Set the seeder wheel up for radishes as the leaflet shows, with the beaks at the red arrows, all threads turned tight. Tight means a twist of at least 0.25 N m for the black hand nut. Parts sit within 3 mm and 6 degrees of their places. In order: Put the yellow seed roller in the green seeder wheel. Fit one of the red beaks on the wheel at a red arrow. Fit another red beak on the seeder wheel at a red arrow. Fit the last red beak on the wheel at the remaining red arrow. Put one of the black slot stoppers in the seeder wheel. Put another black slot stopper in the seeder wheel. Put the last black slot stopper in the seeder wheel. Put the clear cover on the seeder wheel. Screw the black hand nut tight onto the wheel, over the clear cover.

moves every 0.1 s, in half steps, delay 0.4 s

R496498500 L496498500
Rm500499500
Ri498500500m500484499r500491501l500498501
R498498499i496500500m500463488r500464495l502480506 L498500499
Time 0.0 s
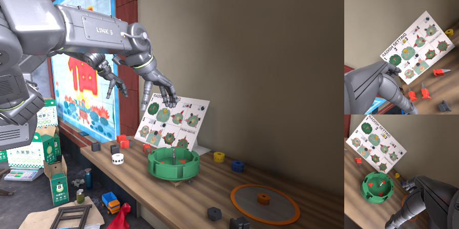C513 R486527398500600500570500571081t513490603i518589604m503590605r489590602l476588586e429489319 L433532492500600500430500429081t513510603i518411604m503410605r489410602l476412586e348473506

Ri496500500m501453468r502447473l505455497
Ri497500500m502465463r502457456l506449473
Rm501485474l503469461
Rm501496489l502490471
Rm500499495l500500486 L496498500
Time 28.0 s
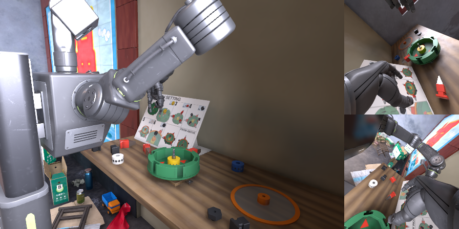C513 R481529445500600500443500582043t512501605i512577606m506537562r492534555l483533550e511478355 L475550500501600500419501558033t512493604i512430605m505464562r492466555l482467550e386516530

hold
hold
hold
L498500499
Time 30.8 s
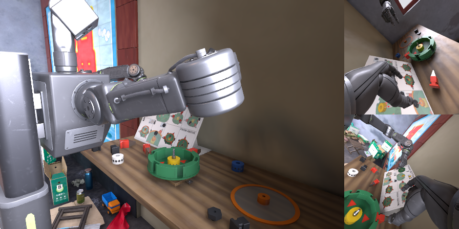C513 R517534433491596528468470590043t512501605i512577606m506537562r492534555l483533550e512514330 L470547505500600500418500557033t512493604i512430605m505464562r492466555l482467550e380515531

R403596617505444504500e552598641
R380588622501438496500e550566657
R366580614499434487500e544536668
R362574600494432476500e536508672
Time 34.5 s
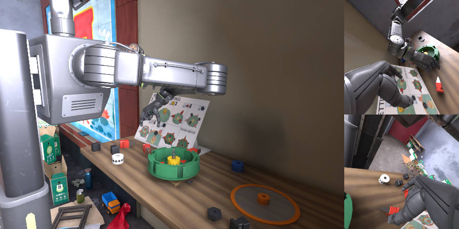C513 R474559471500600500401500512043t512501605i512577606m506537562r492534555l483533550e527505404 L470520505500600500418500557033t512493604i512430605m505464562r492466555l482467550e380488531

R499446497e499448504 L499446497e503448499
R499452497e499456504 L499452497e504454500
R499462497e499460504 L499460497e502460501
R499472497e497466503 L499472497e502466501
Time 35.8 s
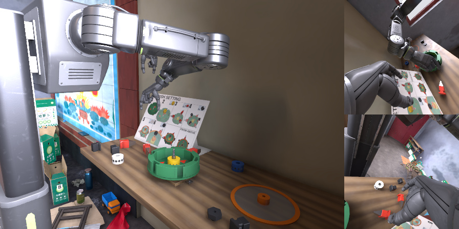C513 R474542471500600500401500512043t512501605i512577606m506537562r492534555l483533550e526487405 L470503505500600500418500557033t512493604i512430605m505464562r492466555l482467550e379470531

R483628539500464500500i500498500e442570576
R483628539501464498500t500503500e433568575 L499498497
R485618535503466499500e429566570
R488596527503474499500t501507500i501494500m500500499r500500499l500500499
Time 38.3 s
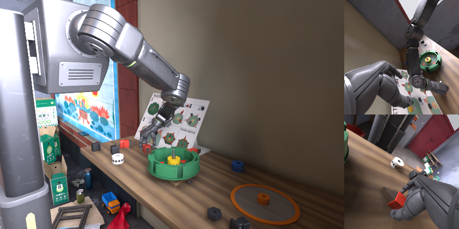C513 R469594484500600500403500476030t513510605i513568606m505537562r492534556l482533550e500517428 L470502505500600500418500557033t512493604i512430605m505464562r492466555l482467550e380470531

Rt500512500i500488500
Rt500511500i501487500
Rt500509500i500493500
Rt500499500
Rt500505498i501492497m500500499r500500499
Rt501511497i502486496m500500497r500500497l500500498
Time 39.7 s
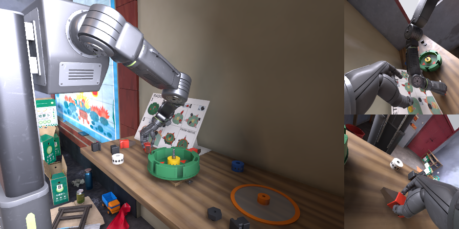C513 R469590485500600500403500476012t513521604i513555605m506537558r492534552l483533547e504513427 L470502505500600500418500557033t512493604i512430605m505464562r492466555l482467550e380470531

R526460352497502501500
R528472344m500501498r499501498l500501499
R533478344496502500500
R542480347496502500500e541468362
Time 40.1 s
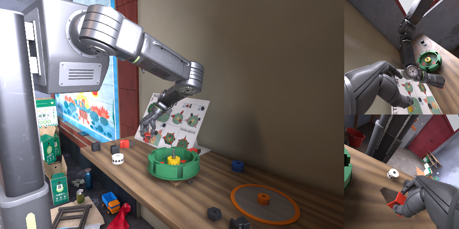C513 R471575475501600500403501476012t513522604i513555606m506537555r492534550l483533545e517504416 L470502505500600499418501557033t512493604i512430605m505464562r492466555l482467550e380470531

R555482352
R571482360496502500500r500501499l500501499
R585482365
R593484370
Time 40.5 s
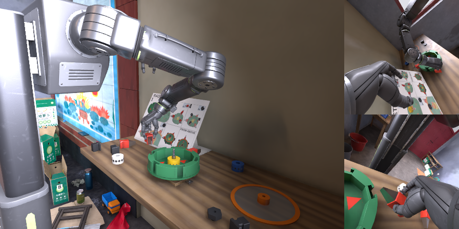C513 R476570451501600499403501477012t513522604i513555606m506538553r491534548l482534544e527499394 L470502505500600499418500557033t512493604i512430605m505464562r492466555l482467550e380470531

R597486376e487460375
R596498386496502500500
R587512398
R565528424
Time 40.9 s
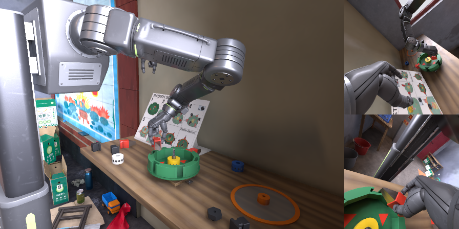C513 R488567428501600498402500478012t513522604i513555606m506538552r492535547l482535543e529493370 L470502505500600500418500557033t512493604i512430605m505464562r492466555l482467550e380470531

R540538449
R521534472
R509524486
hold
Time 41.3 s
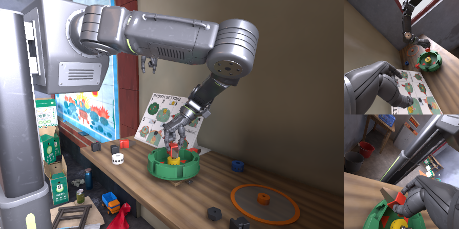C513 R503567411500600497402500479012t513522604i513555606m506538552r492535547l482535543e526489354 L470502505500600500418500557033t512493604i512430605m505464562r492466555l482467550e380470531

hold
hold
Rt503516496r500501500
hold
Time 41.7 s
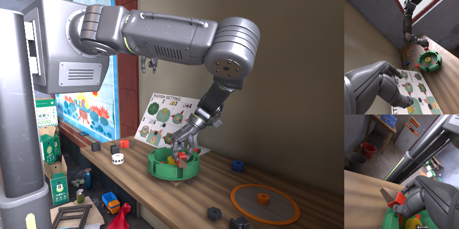C513 R507573406500600496402499479012t513522604i513555606m506538552r492535547l482535543e525490353 L470502505500600500418500557033t512493604i512430605m505464562r492466555l482467550e380470531

hold
hold
hold
R497498501
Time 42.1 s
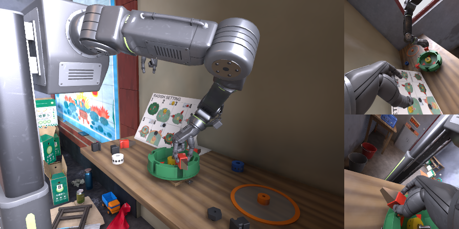C513 R507573406500600496402500479012t514522604i513555606m506538552r492536547l482535543e525490353 L470502505500600500418500557033t512493604i512430605m505464562r492466555l482467550e380470531

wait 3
R496502500504498501500
R493504502506496502500
R494504500506496502500
R494504500
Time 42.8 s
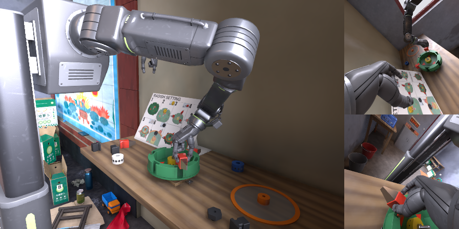C513 R507573406500600496402500479012t514522604i513555606m506538552r492536547l482535543e525490353 L470502505500600500418500557033t512493604i512430605m505464562r492466555l482467550e380470531

R496506499
R498510499
R498514499
R498516499
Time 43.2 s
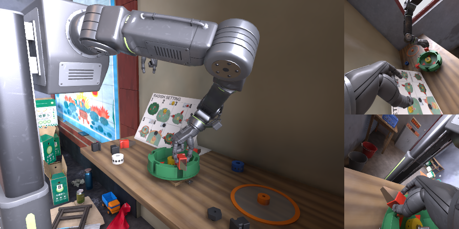C513 R506574406499600499403499477012t514522604i513555606m506538552r492536547l482535543e525491353 L470502505500600500418500557033t512493604i512430605m505464562r492466555l482467550e380470531

R498522499
R498528499
R498534499504500500500
R498536499506500500500t500516495
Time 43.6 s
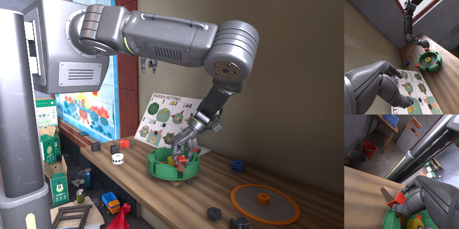C513 R506576406499600499403499477012t514522604i513555606m506538552r492536547l482535543e525492354 L470502505500600500418500557033t512493604i512430605m505464562r492466555l482467550e380470531

R499534497506500500500
R499528497
R498520499504500500500
R498512499
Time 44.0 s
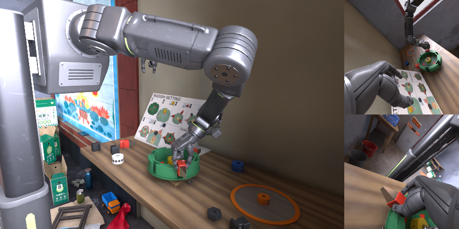C513 R506581406499600500403499477012t514522604i513555606m506538552r492536547l482535543e525494355 L470502505500600500418500557033t512493604i512430605m505464562r492466555l482467550e380470531

R498506499
hold
hold
Rt501512497i501487496
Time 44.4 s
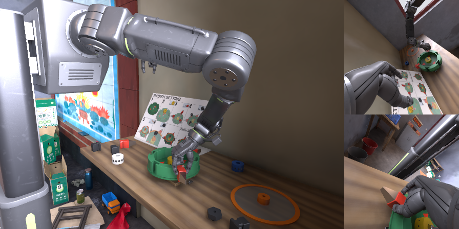C513 R506585406499600503403499477012t514522604i513555606m506538552r492536547l482535543e525496356 L470502505500600500418500557033t512493604i512430605m505464562r492466555l482467550e380470531

Rt500504499i500496499
Rt500499500i500501500
Rt500499500i501501500
Rt500498500i501502500
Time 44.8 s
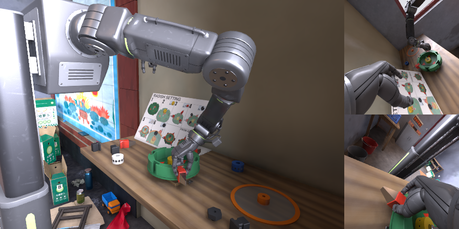C513 R506586406499600503403500477012t514522604i513555606m506538552r492536547l482535543e525496356 L470502505500600500418500557033t512493604i512430605m505464562r492466555l482467550e380470531

Rt500498500i500502500
Rt500495500i500506500m500500502r500499501l500500501
Rt499490500i499511500m500499505r500499504l501498502
Rt499492500m500498506r500499503l500499504
Rm500499506r500499505l500499503
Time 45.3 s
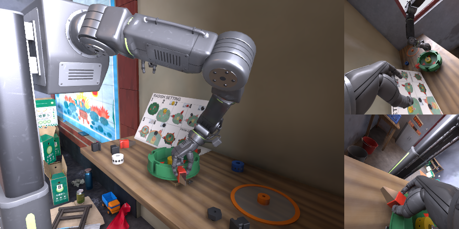C513 R506586406499600503403500477016t514519604i514557606m506538552r492536547l482535543e525496356 L470502505500600500418500557033t512493604i512430605m505464562r492466555l482467550e380470531

Rm500500505r500499504
Rr500499504l500500501
R498496499r500500502l500500501
R498476499l500500501
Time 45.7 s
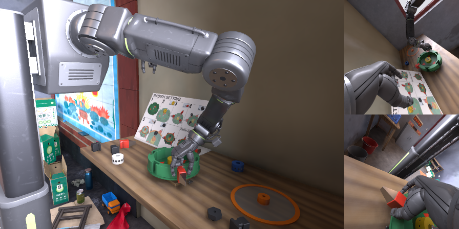C513 R506586406499600503403500477029t513511604i513568606m506536558r492535551l482533546e525496356 L470502505500600500418500557033t512493604i512430605m505464562r492466555l482467550e380470531

R496450500r500500501l501500501
R489420513500508500500l501500501
R477406528500516500500l500500501e500466483
R456424560500528500500l500500502e507478509
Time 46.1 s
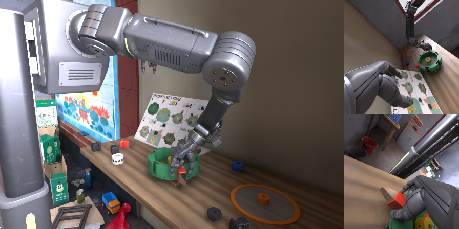C513 R506585406499600503403500477030t513510604i513569606m506536562r492534555l482533547e525495356 L470502505500600500418500557033t512493604i512430605m505464562r492466555l482467550e380470531

R434456591498536499500e515498544
R419486613498544499500e520514572
R413504623500548500500
R411514625501552503500
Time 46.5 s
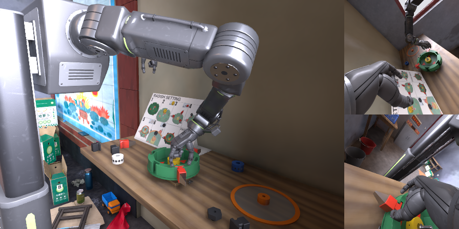C513 R505574409500600503402500482030t513510604i513569606m506537562r492534556l482533549e525491352 L470502505500600500418500557033t512493604i512430605m505464562r492466555l482467550e380470531

R410516622501556503500
R410518622501558503500
R411518623502560501500e499532604
R412518621502560501500
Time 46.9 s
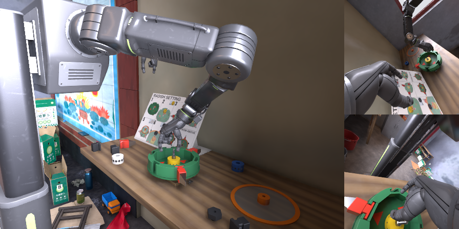C513 R493571427501600502400501506030t513510604i513569606m506537562r492534556l482533550e528494365 L470502505500600500418500557033t512493604i512430605m505464562r492466555l482467550e380470531

R412518621502560501500
R410516620501560503500
R410516622503560503500
R410516622504558501500
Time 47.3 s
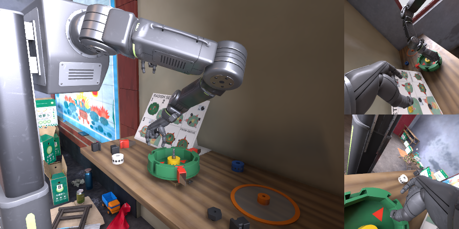C513 R479574446502600501407501537030t513510604i513569606m506537562r492534556l482533550e528499381 L470502505500600500418500557033t512493604i512430605m505464562r492466555l482467550e380470531

R409518624504558501500
R411518625504556501500
R411518625504554501500
R414518622502550501500
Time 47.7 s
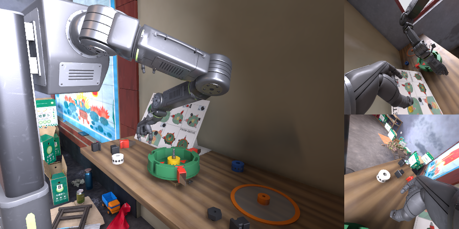C513 R466577466501600499424501565030t513510604i513569606m506537562r492534556l482533550e523508398 L470502505500600500418500557033t512493604i512430605m505464562r492466555l482467550e380470531

R417516614502544501500
R430512596502534501500e408536575
R445510573503524499500e425522557
R464506546503516499500e449510539
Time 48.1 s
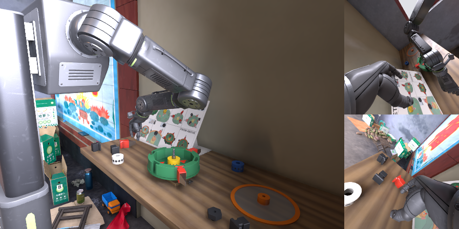C513 R452581486501600499447501585030t513510604i513569606m506537562r492534556l482533550e509521413 L470502505500600500418500557033t512493604i512430605m505464562r492466555l482467550e380470531

R479504526
hold
hold
hold
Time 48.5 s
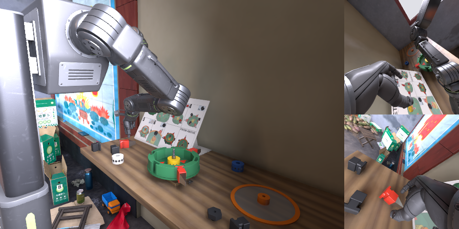C513 R441583501500600499463501593030t513510604i513569606m506537562r492534556l482533550e496526424 L470502505500600500418500557033t512493604i512430605m505464562r492466555l482467550e380470531

hold
hold
hold
R500500496
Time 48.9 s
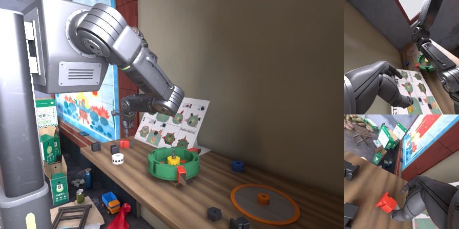C513 R439583504501600500466501594030t513510604i513569606m506537562r492534556l482533550e494526425 L470502505500600500418500557033t512493604i512430605m505464562r492466555l482467550e380470531

hold
hold
R501498496
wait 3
R501512496502502501500
R501528498
R501542498
R501548498
R501546496
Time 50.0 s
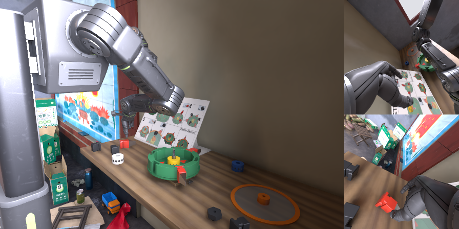C513 R439584504501600500466500594030t513510604i513569606m506537562r492534556l482533550e494526425 L470502505500600500418500557033t512493604i512430605m505464562r492466555l482467550e380470531

R501536496
R501522496
hold
hold
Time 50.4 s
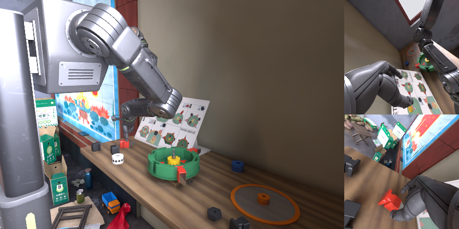C513 R440591504500600500466500594030t513510604i513569606m506537562r492534556l482533550e492529424 L470502505500600500418500557033t512493604i512430605m505464562r492466555l482467550e380470531

R499500497
hold
hold
Rt500506500i500495500
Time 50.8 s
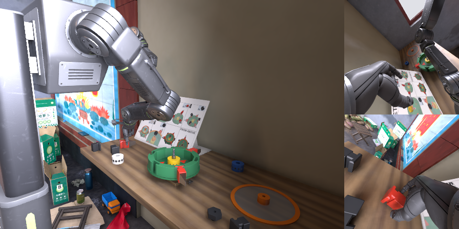C513 R440594504500600500466500594030t513510604i513569606m506537562r492534556l482533550e491530423 L470502505500600500418500557033t512493604i512430605m505464562r492466555l482467550e380470531

Rt500511500i500489500
Rt500512500i500488500
Rt500511500i500490500
Rt500503500i500493500
Ri500495499
Rt500506498i501490497m500500499r500500499l500500499
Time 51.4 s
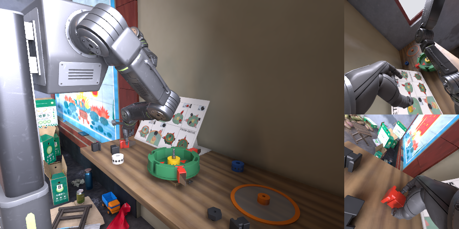C513 R440594504500600500466500594017t513519605i513559606m506537562r492534556l482533550e491530423 L470502505500600500418500557033t512493604i512430605m505464562r492466555l482467550e380470531

Rt501514496i502486495m500500497r500500497l500500498
R501488498t502517495i503485495l501500498
R501466496t502518495i503484495m500500497l501500498
R509450482500490500500m500500497r500500498l501500498
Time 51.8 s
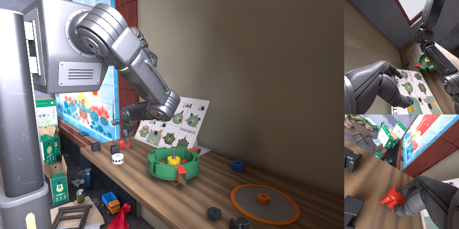C513 R440594504500600500466500594013t513520605i512555606m506537562r492534555l482533550e491530423 L470502505500600500418500557033t512493604i512430605m505464562r492466555l482467550e380470531

R522448457500472500500r500500498l500500498
R535454436500450500500m500500497r500500498l500500498e585440478
R541462424500430500500
R543468420500416500500m500500498r500500498l500500498
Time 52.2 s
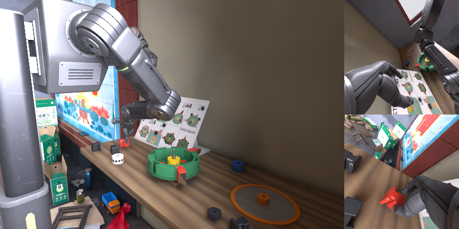C513 R440590503500600501465500594012t513521604i514554606m506537558r492534552l483533547e493529423 L470502505500600500418500557033t512493604i512430605m505464562r492466555l482467550e380470531

R542474422500410500500
R540478427500410500500m500501498r500501498l500501498
R538478433501408503500
R535478434501408503500
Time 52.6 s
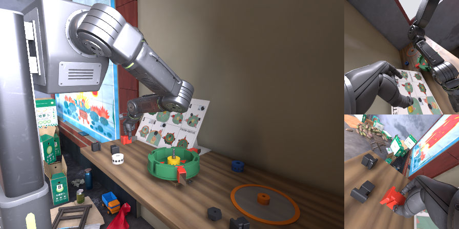C513 R446584493501600501436500577012t513521604i514554606m506537555r492533550l482533545e506519420 L470502505500600500418500557033t512493604i512430605m505464562r492466555l482467550e380470531

R535478436501406503500
R533480435501406503500r499501499l500501499
R533482435501406503500
R532482437501406503500
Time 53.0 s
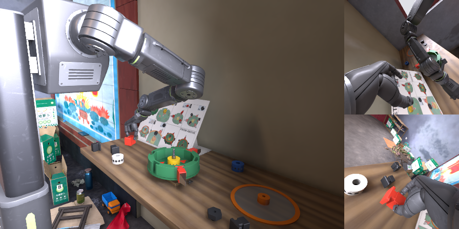C513 R452581482501600502407500537012t513521604i514554606m506538553r492534548l482534543e513510418 L470502505500600500418500557033t512493604i512430605m505464562r492466555l482467550e380470531

R533482435499406502500e502480511
R535480436500406500500e504460525
R535480434500406500500e506434534
R537480430500406500500e504420542
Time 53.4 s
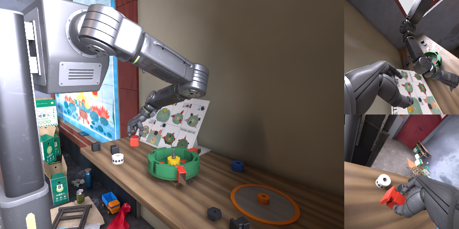C513 R458578472499600503401500486012t513521604i514554606m506538553r491535547l482535543e515509416 L470502505500600500418500557033t512493604i512430605m505464562r492466555l482467550e380470531

R540480427499406502500e501408543
R543480424499410502500e499410536
R544482422500416500500e502418522
R541488426498432499500e501430515
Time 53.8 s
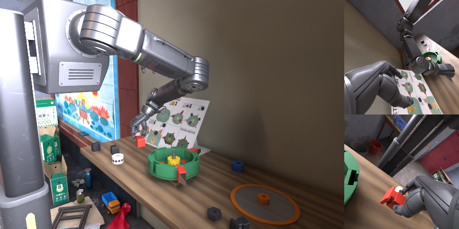C513 R463575461497600503422500438012t513521604i514555606m506538553r491535547l482535543e516500420 L470502505500600500418500557033t512493604i512430605m505464562r492466555l482467550e380470531

R535498434498454499500e502454505
R526506452498474499500e506474496
R516510470e504494495
Rt503516496r500501499e500500500
